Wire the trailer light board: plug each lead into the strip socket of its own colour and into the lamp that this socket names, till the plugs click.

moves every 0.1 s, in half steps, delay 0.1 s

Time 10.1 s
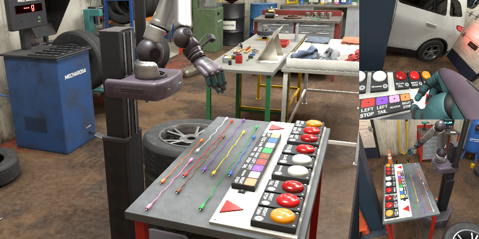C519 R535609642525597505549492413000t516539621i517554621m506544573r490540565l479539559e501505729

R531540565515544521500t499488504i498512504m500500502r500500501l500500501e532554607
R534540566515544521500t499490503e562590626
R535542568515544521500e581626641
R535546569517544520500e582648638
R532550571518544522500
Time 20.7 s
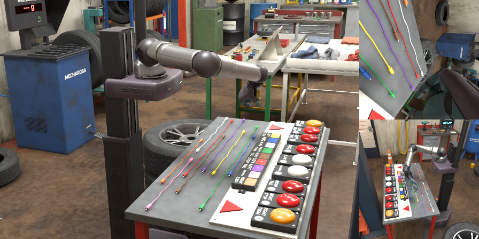C519 R580652738548570553413528541012t515528624i515565625m506544575r490540566l479539559e522581641

R494480467493490508500e502468504
R494484476494492505500
R496490484
hold
hold
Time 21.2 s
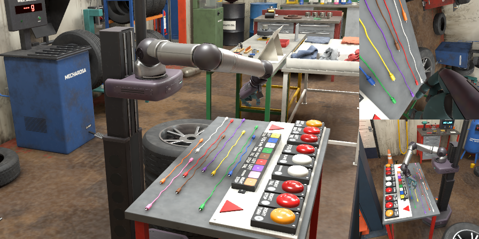C519 R580649733542574553410526536012t515528624i515565625m506544575r490540566l479539559e522576642

hold
hold
R490526498
R482556496
R474594493
R473616491
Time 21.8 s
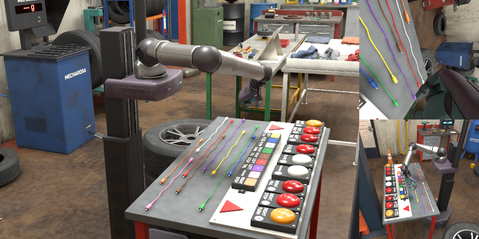C519 R578656732542574553410526536012t515528624i515565625m506544575r490540566l479539559e521580641

R479622490
R490614489
R498588492
R504562494
R503534496
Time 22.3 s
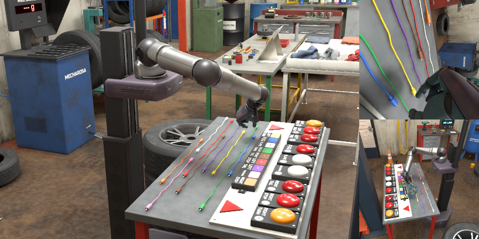C519 R576677730542574553410526536012t515528624i515565625m506544575r490540566l479539559e522592642

R501516497
hold
hold
hold
R504510500
R509524500
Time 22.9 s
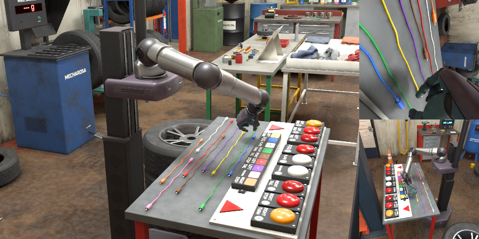C519 R577680730542574553410526536012t515528624i515565625m506544575r490540566l479539559e522594643

R509534500
R507538501500498500500
R504532500
R502522499501500502500
R496512502503500510500
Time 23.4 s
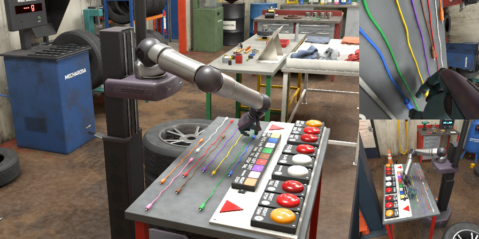C519 R579686730542574553410526535012t515528624i515565625m506544575r490540566l479539559e524598645

R490504503507500519500
R485502505509500527500
R479502508510500529500
R478502509509500522500
R478498509t501502500
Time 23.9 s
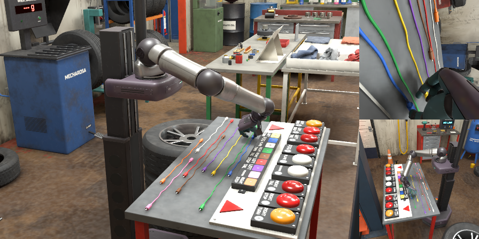C519 R576687731531576556407511536014t514526625i515565625m506544575r490540566l479539559e525602647

R485480505505500509500
R494462501505500509500t503504500
R504454498512500514500
R510460497518500522500t501500500
R511472499522500525500t500499500
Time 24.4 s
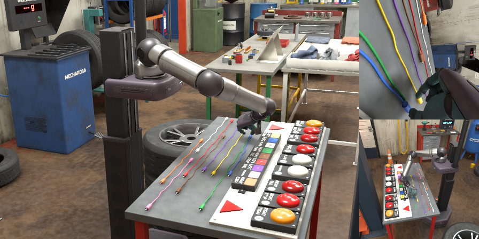C519 R575682732525576560407502537011t516529625i515565625m506544575r490540566l479539559e525602647

R507482501521500523500e505536518
R503490501514500515500e503534514
hold
hold
hold
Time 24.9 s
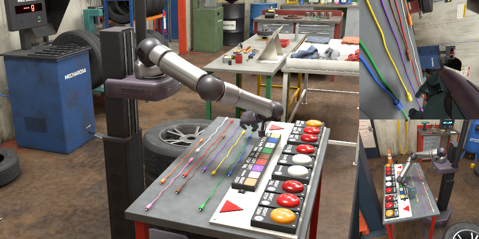C519 R576679732516571568408486536012t516528625i515565625m506544575r490540566l479539559e525608649

hold
R503514496500498500500
R506530495500494500500
R508542494
R507546496500494500500
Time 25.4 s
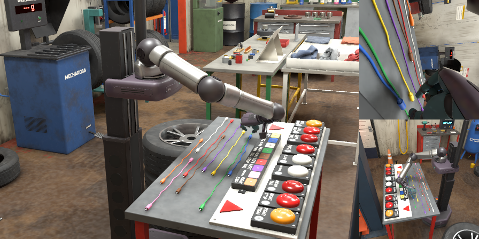C519 R577683731514571569407486534012t516528625i515565625m506544575r490540566l479539559e527610652

R504538498
R499526498
R497514499
hold
hold
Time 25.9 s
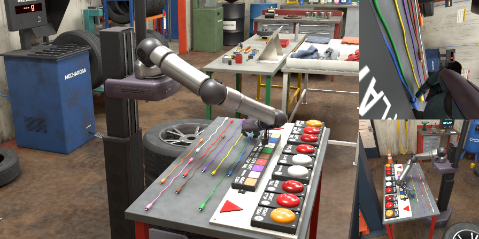C519 R577688731513571569406486532011t512529624i515565625m506544575r490540566l479539559e528613654

hold
Rt504499500
Rt505498500
R499506503t503504500i500495500
R498512501t503504501
R496514502i500494500
Rt504504501i500494500
Rt506505501i501494500
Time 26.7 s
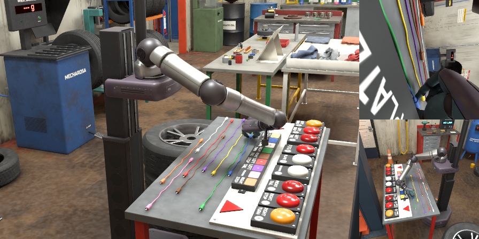C519 R577689731514571569406486532005t509532624i515561626m506544575r490540566l479539559e528613655

R497510504t506506500i501493500
Rt505508499i501492499
Rt506508498i502491497
R499506503t506519494i503481493m500500497r500500498l500501498
R499498503t507527490i505472488r500500497l501500497
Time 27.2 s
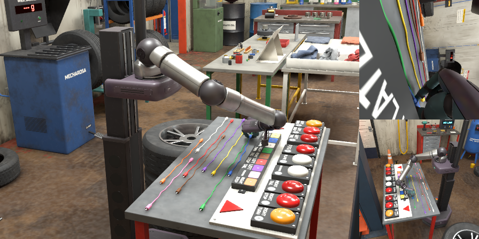C519 R577688731513571570406486532001t510535625i516558627m506544574r490540566l479539559e528613655

R499484503t507529488i506470486m500500497l501500497
R499470503m500500497r500500497l501500498
R499460503m500500497r500500497l500500498
R498458501t507521493i504478491m500500497l500500498
R496468500t507514496i503485495m500500497r500500497l500500498
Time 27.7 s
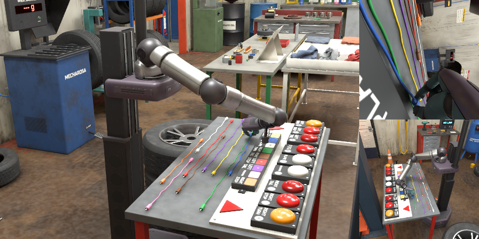C519 R577684731513571569406486532000t509537624i516557626m506544569r491540561l479539555e527610653

Ri503485495m500500497l500501498
Rm500500497r500501497l500501498
Rt504515495m500500497l500501498
hold
Rm500501498r499501499l500501499
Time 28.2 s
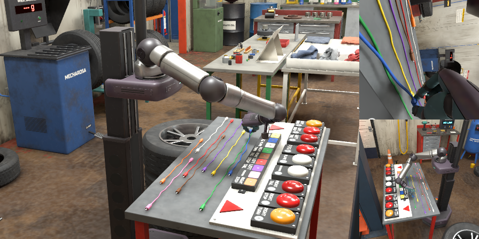C519 R577681731513571569406486532000t511536625i517557627m506544565r491541557l479541552e527609652

hold
R497508499
R497520499r500501499
R497528499
R498532501
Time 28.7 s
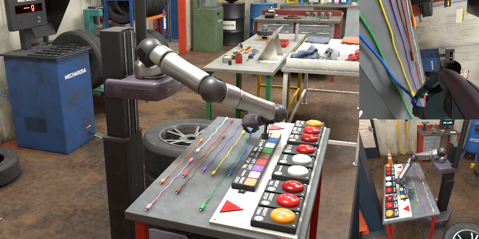C519 R577683731513571569406486532000t511536625i517557627m506545563r490542556l478541551e527610653

R500526500
R498520501
hold
R497504499
hold
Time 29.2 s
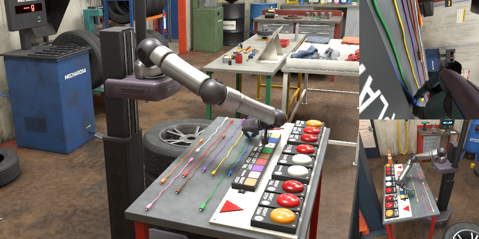C519 R577688731513571569406486532000t511536625i517557627m506545563r490542556l478541551e528613654

hold
hold
hold
Rt505513496i501487495
Rt505505498i500496497m500499504r500498502l500500502
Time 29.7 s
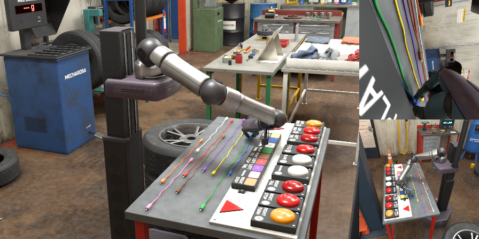C519 R577688731513571569406486532000t511536625i517557627m506545563r490542556l478541551e528613654

Rt505496500i499506499m500499508r500498505l501498507
Rt504493500i498509499m500499506r500498509l500499505
Rt503492500i498509500m500500502l500499503
Rt503492500i499505500m500500502l500500502
Rt503493500
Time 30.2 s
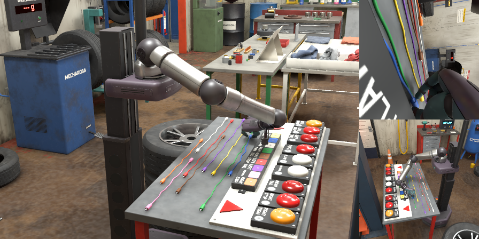C519 R577688731513571569406486532010t514530624i515566625m506544570r490540565l478540557e528613654

Ri500499500m500500502
Rm500500502r500500501l500500501
Rm500500502
R499492498t504497502m500500502
R499476498l501499501
R500462500
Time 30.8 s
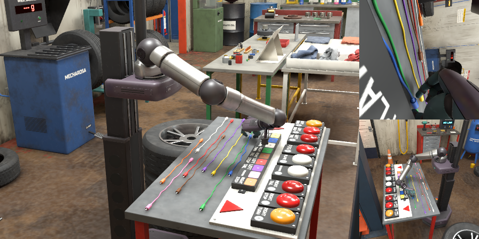C519 R577687731513571569406486532014t515526624i515566626m506544573r490540566l478540559e528612654

R498452501t501501500
R496456502t498503499
hold
hold
Rt499501500
